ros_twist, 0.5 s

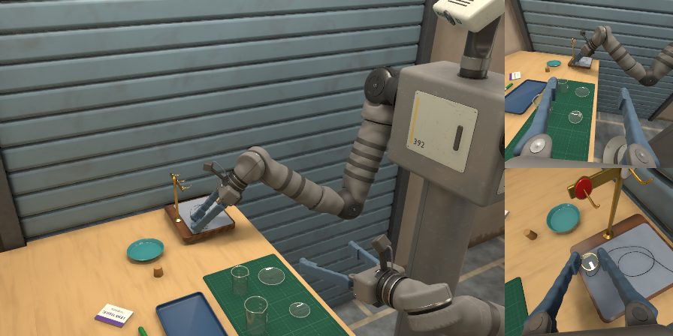R 600 -388 850, 63 -26 -73, -38 -93 0, 36. L 480 68 980, 6 -97 -22, -100 -4 -7, 124. Camera 1010 657 1581, -45 -78 -44, -87 50 0

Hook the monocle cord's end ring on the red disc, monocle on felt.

right_twist: {linear: {x: -0.001, y: -0.001, z: 0.022}, angular: {x: 0.00, y: 0.00, z: -0.01}}
right_gripper: {position: 0.047}
left_twist: {linear: {x: 0.000, y: 0.000, z: 0.000}, angular: {x: 0.00, y: 0.00, z: 0.00}}
left_gripper: {position: 0.124}
